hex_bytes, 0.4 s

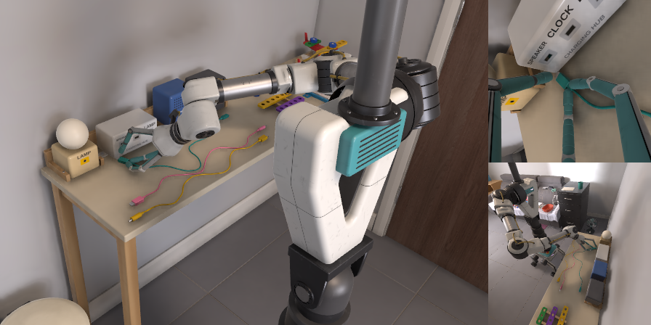R -247 821 1115, -67 68 29, 62 74 -27, 21, tips 0 -36 200, 8 2 199, -7 2 199. Base. Camera 831, 5 58 81, 100 -8 0

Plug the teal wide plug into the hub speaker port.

80074D6C57EF81F81BF6B800800800800800800800800800800800800
